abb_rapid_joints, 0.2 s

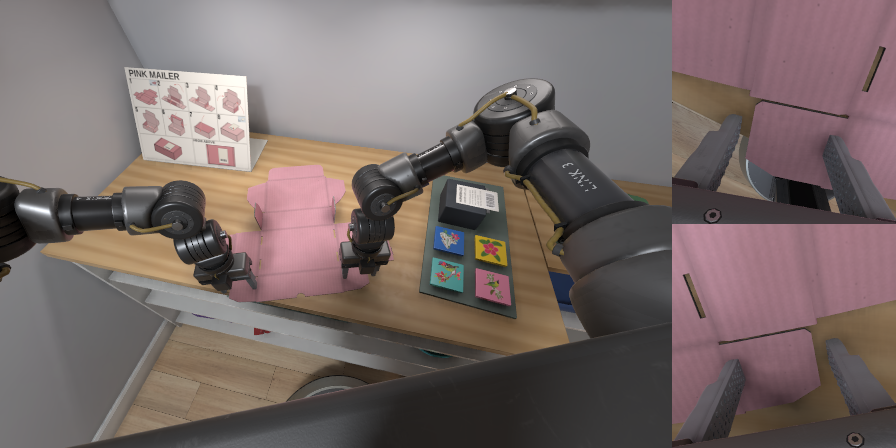R joints 88 17 -120 111 -59 -13 4, 423 -128 14, 1 5 -100, -5 -100 -5, 65. L joints 81 29 -108 110 -69 -15 -14, 439 183 14, 0 -5 -100, -5 -100 5, 66. Torso joints 756. Head -10 53. Camera 122 -13 644, 59 -10 -80, -17 -98 0
T_ROB_R: MoveAbsJ [87.7,17.3,-119.9,111.2,-58.7,-13.1,3.6], vmax, fine, tool0;
T_ROB_R: g_MoveTo 65.3;
T_ROB_L: MoveAbsJ [80.6,28.5,-107.8,109.6,-68.8,-14.5,-13.8], vmax, fine, tool0;
T_ROB_L: g_MoveTo 65.6;
Set_torso [756.2];
Set_head [-10.0,53.0];

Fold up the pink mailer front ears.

T_ROB_R: MoveAbsJ [87.2,16.6,-119.4,110.5,-58.3,-12.8,3.6], vmax, fine, tool0;
T_ROB_R: g_MoveTo 64.5;
T_ROB_L: MoveAbsJ [80.1,27.8,-107.5,108.8,-68.1,-14.3,-14.1], vmax, fine, tool0;
T_ROB_L: g_MoveTo 64.8;
Set_torso [755.1];
